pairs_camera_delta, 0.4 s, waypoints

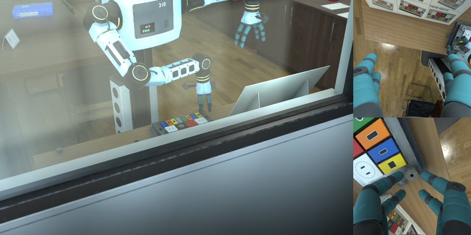R 129 -47 1848, 11 86 50, 1 -50 86, 27, tips 19 -22 131, 19 22 131, -19 19 131, -19 -19 131. L 321 -338 1799, 3 86 51, -81 31 -50, 112, tips 19 66 131, 19 -66 131, -19 -66 131, -19 66 131. Base. Camera 966, -3 -86 -51

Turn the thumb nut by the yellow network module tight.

R: position x=-8 y=-8 z=+13 rotation rx=-1.2 ry=-48.4 rz=-28.1 thumb thumb_x=+0 thumb_y=+0 thumb_z=+0 index index_x=+0 index_y=+0 index_z=+0 middle middle_x=+0 middle_y=+1 middle_z=+0 ring ring_x=+0 ring_y=-2 ring_z=+0 | L: position x=+0 y=+0 z=+0 rotation rx=+0.1 ry=+0.0 rz=-0.1 | base forward=+1 left=+0 turn_left=+0.0
